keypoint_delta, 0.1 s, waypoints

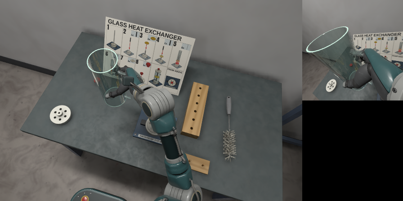R -108 594 368, -78 61 12, 15 0 99, 87, tips 15 -2 124, 20 103 125, 3 97 125, -13 96 122, -28 96 106. Base. Camera 918, 4 89 46, 100 -4 0

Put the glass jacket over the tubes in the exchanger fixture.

R548440486500501520501502489t505538497i501485503m501491500r500500500l500501500 B500501500
